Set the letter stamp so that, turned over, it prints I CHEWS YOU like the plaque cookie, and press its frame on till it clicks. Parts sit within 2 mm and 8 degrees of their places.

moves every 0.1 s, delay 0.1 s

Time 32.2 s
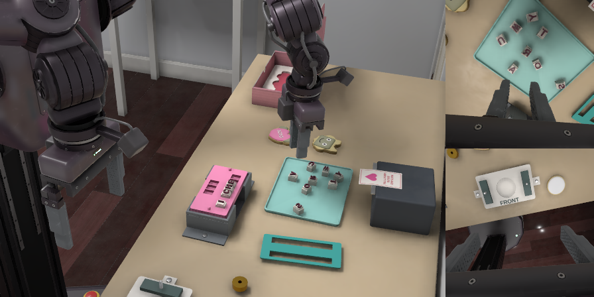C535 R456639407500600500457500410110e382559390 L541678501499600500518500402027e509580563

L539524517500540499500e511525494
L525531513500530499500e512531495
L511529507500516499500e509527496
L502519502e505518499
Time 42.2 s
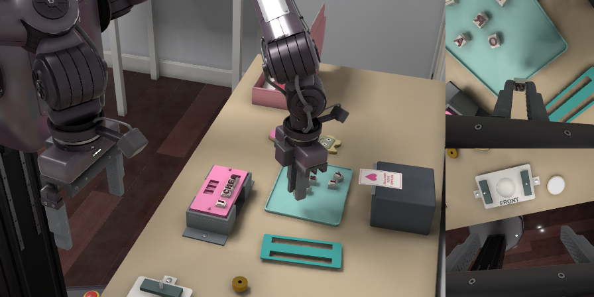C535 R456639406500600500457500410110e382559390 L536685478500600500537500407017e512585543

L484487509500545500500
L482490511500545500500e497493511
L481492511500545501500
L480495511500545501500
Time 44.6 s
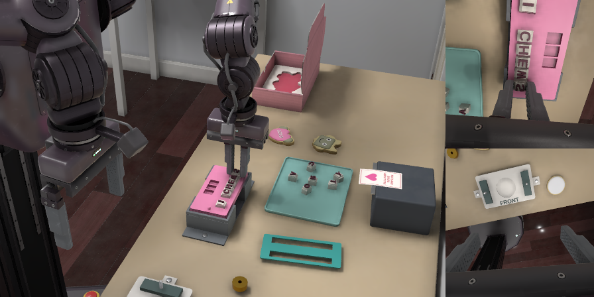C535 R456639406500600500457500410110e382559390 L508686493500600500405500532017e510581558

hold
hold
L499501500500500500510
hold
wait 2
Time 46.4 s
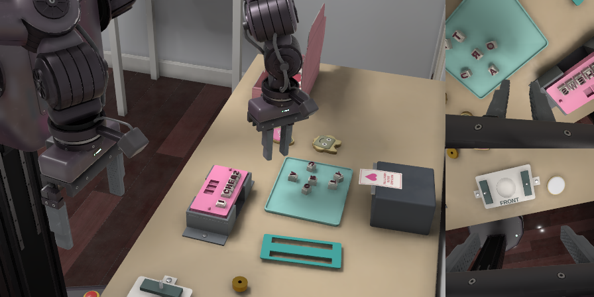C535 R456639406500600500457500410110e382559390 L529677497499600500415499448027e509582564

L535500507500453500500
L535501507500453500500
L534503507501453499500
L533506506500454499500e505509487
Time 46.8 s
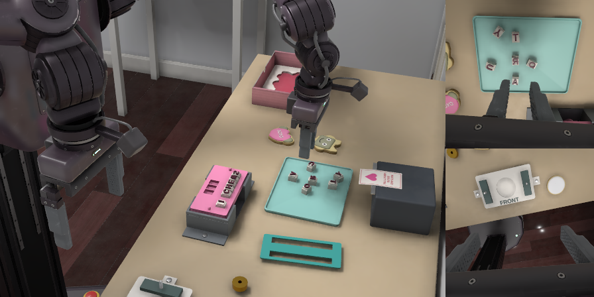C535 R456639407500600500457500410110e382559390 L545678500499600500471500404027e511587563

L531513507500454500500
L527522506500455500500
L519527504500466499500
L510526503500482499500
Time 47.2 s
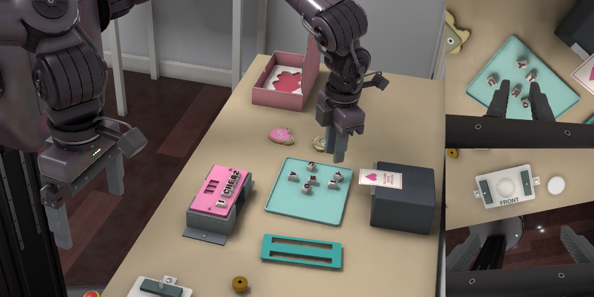C535 R456639407500600500457500410110e382559390 L559684503499600500541500409027e514593558

L502518501500494499500
hold
L498500500
hold
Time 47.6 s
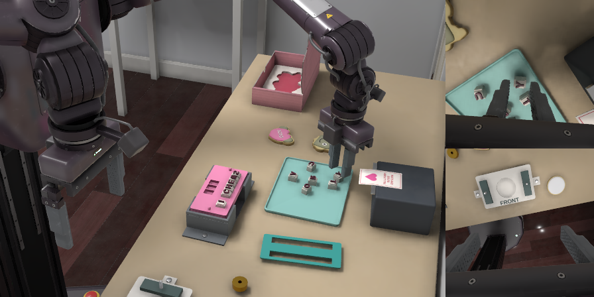C535 R456639407500600500457500410110e382559390 L562692503500600500555500417027e515598556

hold
hold
hold
L499499500
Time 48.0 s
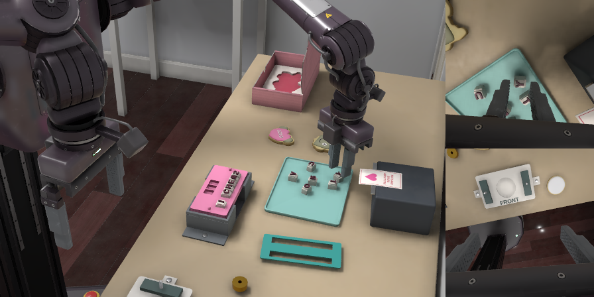C535 R456639407500600500457500410110e382559390 L562692503500600500555500416027e515598556

hold
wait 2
L499503501500499500500
L499506501
L499507501
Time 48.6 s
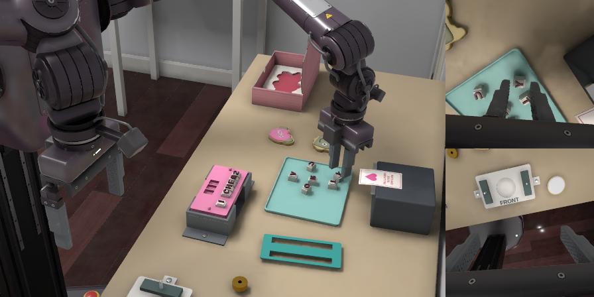C535 R456639407500600500457500410110e382559390 L562693503500600500555500417027e515599556

L499506501
L499505501
L499504500
hold
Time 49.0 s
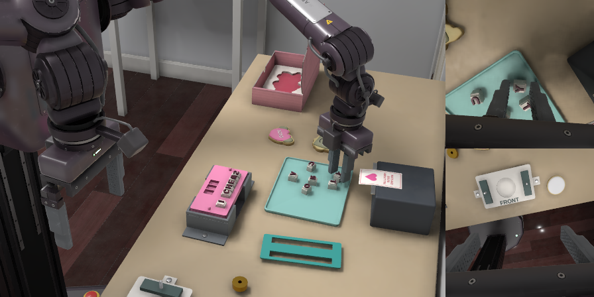C535 R456639407500600500457500410110e382559390 L562696503500600500556500417027e515600556

hold
L499499501500500500473
hold
hold
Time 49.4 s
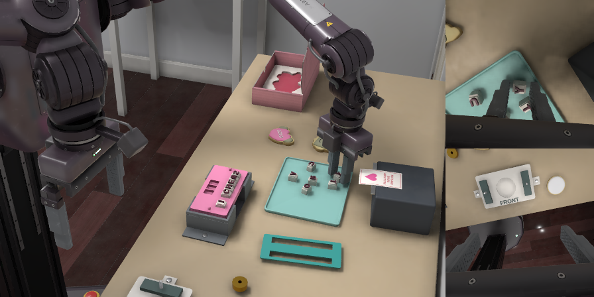C535 R456639407500600500457500410110e382559390 L562696503500600500556500417027e516600555

hold
hold
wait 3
L499487500
L497474500500502500500
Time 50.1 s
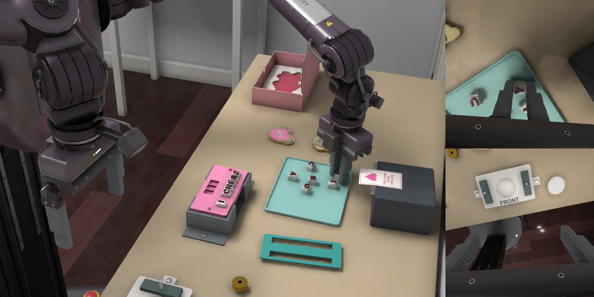C535 R456639407500600500457500410110e382559390 L562696503500600500556500417017e516600555

L488464497500514500500
L476460493500528500500e494474506
L466469490500539500500e493475506
L460482488500545500500
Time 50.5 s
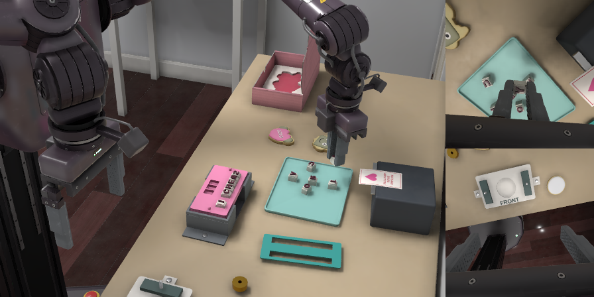C535 R456639407500600500457500410110e382559390 L557682501500600500536500407017e514592559

L457492486500547501500
L456497486500547501500
L455500486500548500500
L455499486500548500500e498490492
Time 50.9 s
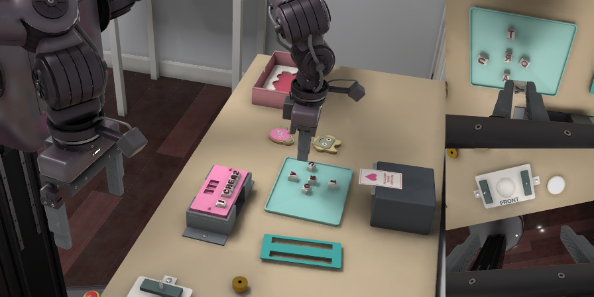C535 R456639406500600500457500410110e382559390 L538677495500600500466500406017e511586561

L455499486500548500500e497487489
L456499485500548500500
L456500486500547501500
L455500486500547501500
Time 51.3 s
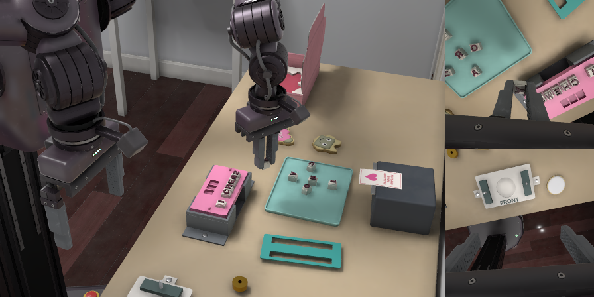C535 R456639407500600500457500410110e382559390 L519677488501600500411501455017e510581557

L454500486500545500500
L456501486500540500500
L467507490500526501500e499497479
L480512494500512501500e501502484
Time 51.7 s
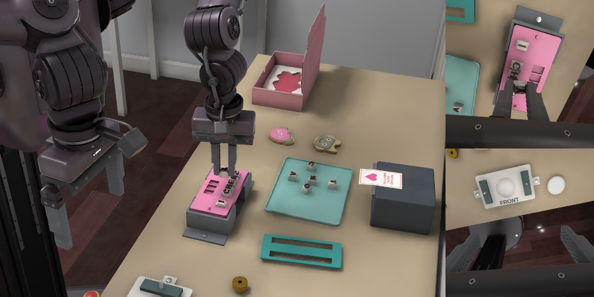C535 R456639406500600500457500410110e382559390 L499678481501600500402501521017e509578548

L491509498e502504492
Le501502498
L500500502499500500500
hold
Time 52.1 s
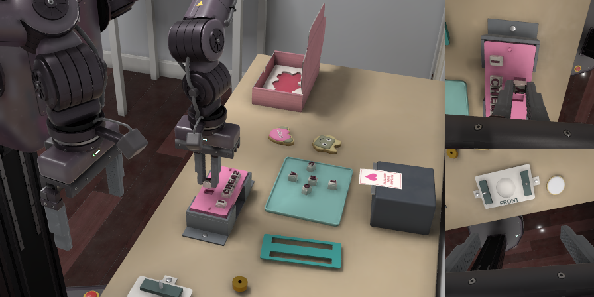C535 R456639406500600500457500410110e382559390 L494681479500600500405500532017e510578544

hold
L500504501
L500509502
L500509502
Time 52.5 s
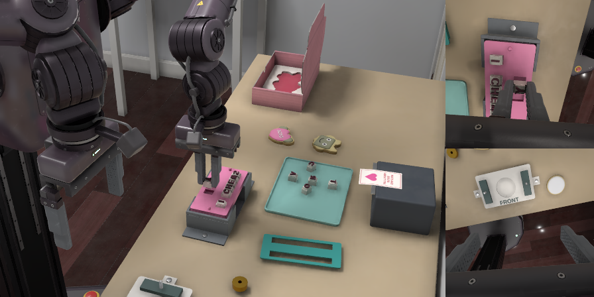C535 R456639406500600500457500410110e382559390 L494682480500600500405500532017e510579544

L500507501
L499505501
L499504501
L499504501
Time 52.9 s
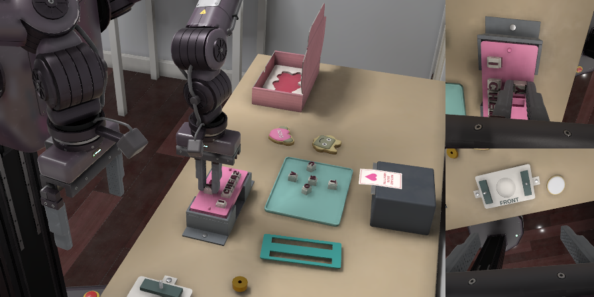C535 R456639406500600500457500410110e382559390 L494686480500600500405500532017e511581543

L499503501
hold
L500501502
hold
hold
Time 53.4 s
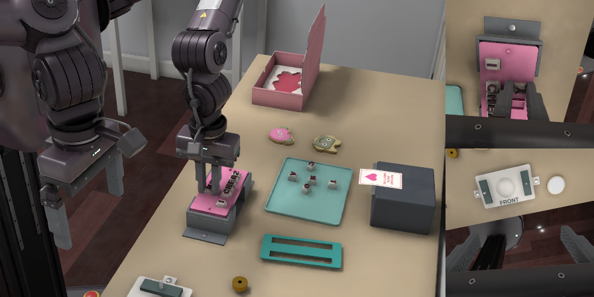C535 R456639406500600500457500410110e382559390 L494687480500600500405500532017e511581543

L499501501500500500510
hold
hold
hold
L499498502
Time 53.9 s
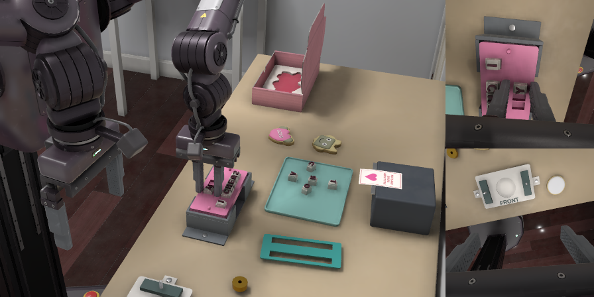C535 R456639406500600500457500410110e382559390 L494687480500600500405500532027e511582543

L500488502
L504477502500498500500
L522476506500488500500
L543482511500477500496
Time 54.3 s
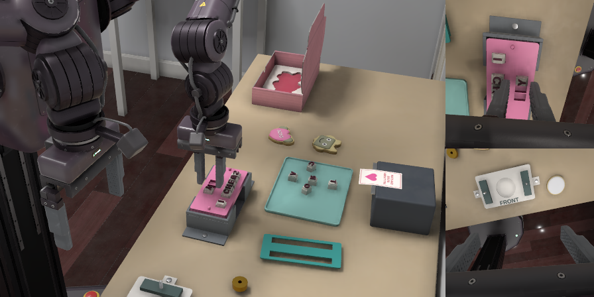C535 R456639406500600500457500410110e382559390 L496681480500600500404500528027e510579545

L557490514500467500500e500502521
L562498516500461500500e502506515
L563501516500459500500e504510509
L562505516500459499500e505513503
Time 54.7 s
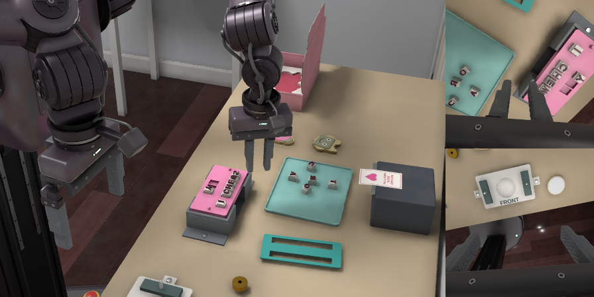C535 R456639406500600500457500410110e382559390 L521677486499600500403499476023e510580554

L554517513500462499500e507518496
L544529511500466499500
L526531507500479499500
L509526503500492499500
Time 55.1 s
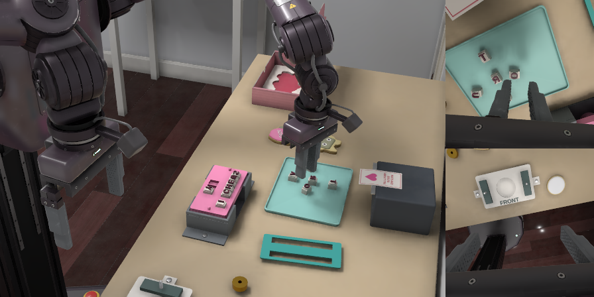C535 R456639406500600500457500410110e382559390 L544686492499600500430500429023e513587554

L500514500500498499500
L498504500
hold
hold
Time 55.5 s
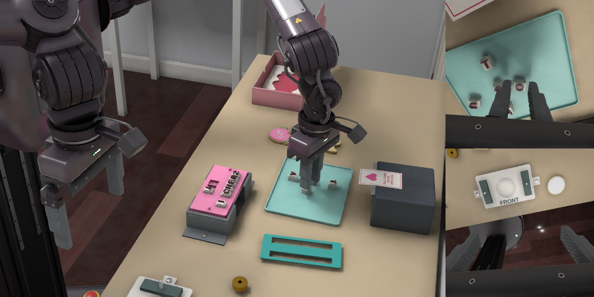C535 R456639407500600500457500410110e382559390 L545692492500600500432500426023e514591553

L499503500500500500500
L499507500500499500500
L499508500
L499507501
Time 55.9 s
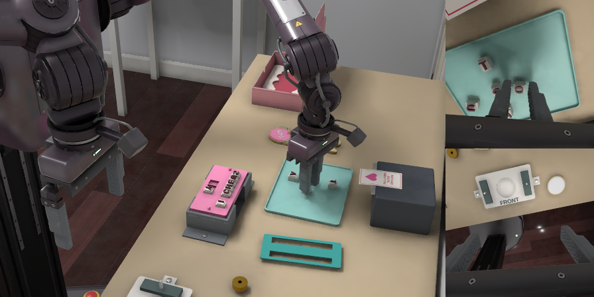C535 R456639406500600500457500410110e382559390 L545694492500600500433500426023e514592553

L499505501
L499503501
hold
hold
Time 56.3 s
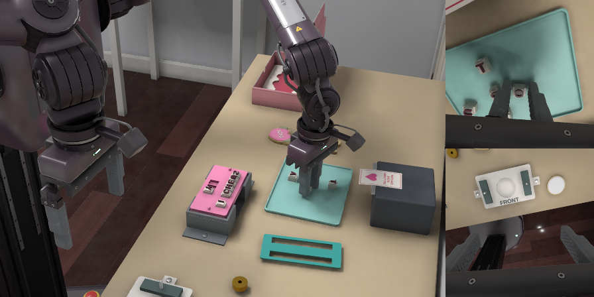C535 R456639407500600500457500410110e382559390 L545696492500600500433500426023e515594552

L499500500500500500477
hold
L499499501
hold
hold
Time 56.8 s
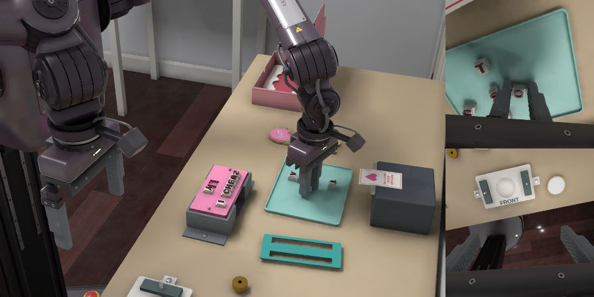C535 R456639406500600500457500410110e382559390 L545696492500600500433500426018e515594552

hold
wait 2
L499486500
L497473500500496500500
L488464499500481500500
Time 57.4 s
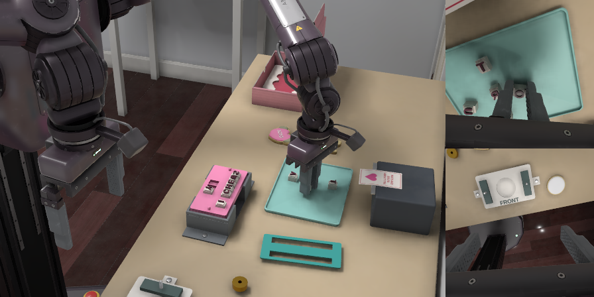C535 R456639406500600500457500410110e382559390 L545694492500600500433500426017e514593553

L477462498500465500500e495487510
L467470497500455500500e497493508
L460483496500451501500e499500507
L457492495500449501500e501505503
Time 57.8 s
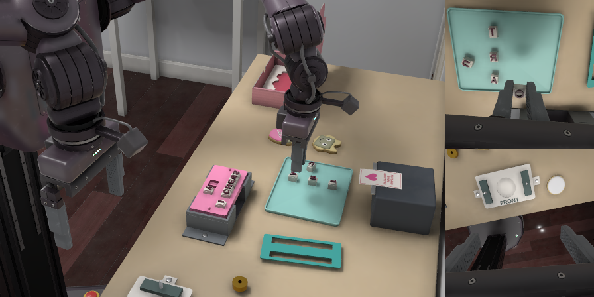C535 R456639407500600500457500410110e382559390 L536679491500600500474500404017e512588558

L456497495500449500500e502507500
L457499495500451500500e502506497
L458500495500453501500e501501493
L458500495500454501500e500495489
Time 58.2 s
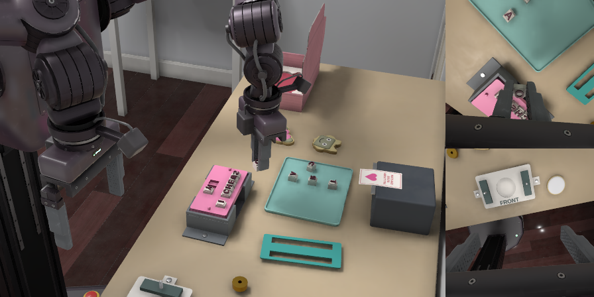C535 R456639406500600500457500410110e382559390 L517677488501600500548499412017e513590559

L458500494500454500500e502498488
L464504495500463500500e502500487
L474511498500477501500e501499488
L485511499500489501500e500497491
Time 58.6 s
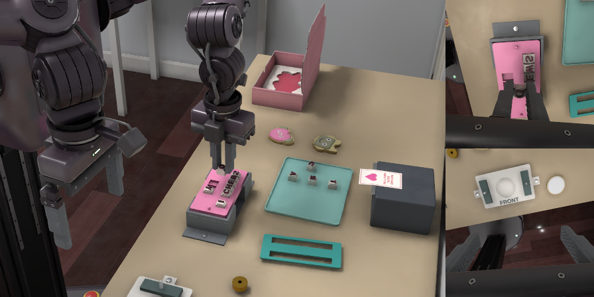C535 R456639406500600500457500410110e382559390 L499678485501600500591499459017e513589554

L494505500
hold
hold
hold
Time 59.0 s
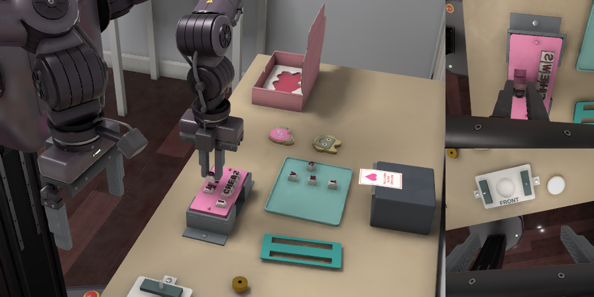C535 R456639406500600500457500410110e382559390 L496681485500600500595500468017e513588552

L500500501
L500505501
L499509501500499500500e501499498
L499509501e499494495
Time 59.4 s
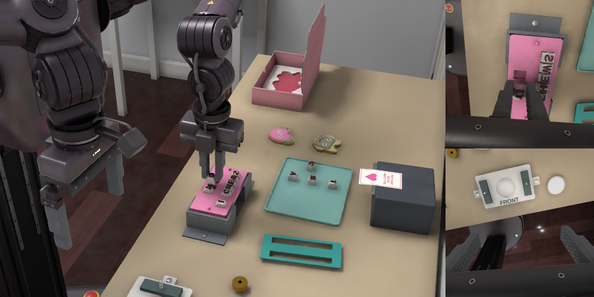C535 R456639406500600500457500410110e382559390 L496683485500600500595500468017e513588552

L499506501e499495497
L499505501e500500498
L499504501
L499504501
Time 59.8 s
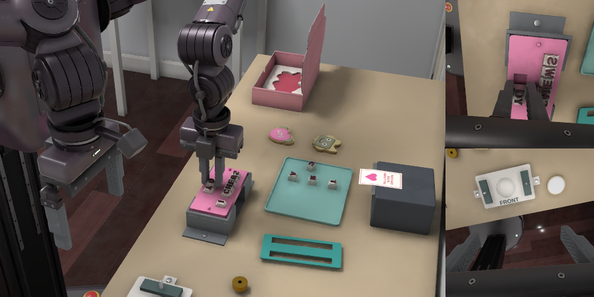C535 R456639406500600500457500410110e382559390 L496686485500600500595500469017e513587550

L499504501
hold
L500500501
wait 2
L500500501500500500510
